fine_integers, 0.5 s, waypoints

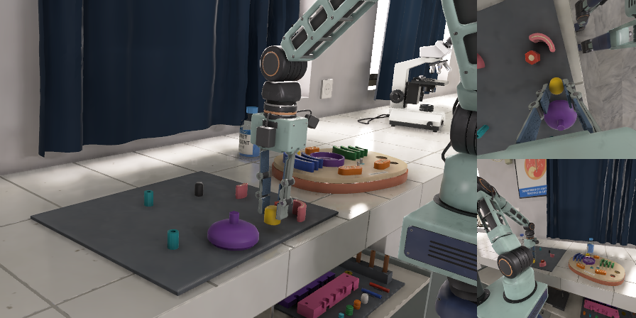R 356 186 60, 0 0 -100, -100 -1 0, 32. Base. Camera -204 952 400, 63 -73 -25, -75 -66 5
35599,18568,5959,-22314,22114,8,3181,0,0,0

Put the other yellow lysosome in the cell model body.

36805,8752,11026,-22308,22110,2,2228,-21,8,-2
